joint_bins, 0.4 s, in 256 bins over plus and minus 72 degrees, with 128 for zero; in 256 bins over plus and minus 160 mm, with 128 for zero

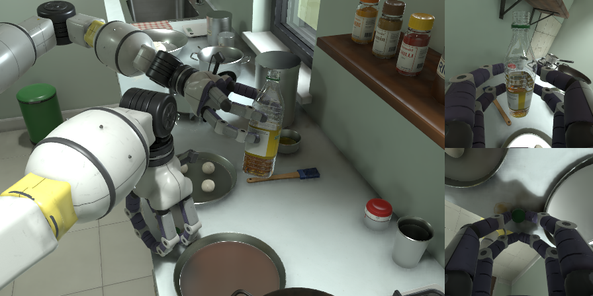R joints 103 -12 -95 68 -76 88 -68, 619 244 936, 0 0 -100, 84 -54 0, 29, tips 29 -28 234, 29 27 234, -29 9 228, -29 -10 228. L joints -45 95 41 117 -135 7 -27, 814 519 1105, 89 -41 -17, -36 -89 27, 64, tips 29 45 233, 29 -45 233, -29 -44 233, -29 46 233. Torso joints 557. Camera 884 -407 1678, -15 80 -58, 98 19 0

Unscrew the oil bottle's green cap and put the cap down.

128 128 128 128 128 128 128 60 128 107 132 127 153 134 128 153 135 128 104 135 128 128 128 128 128 128 128 63 128 128 128 128 128 128 128 128 128 128 128 128 128
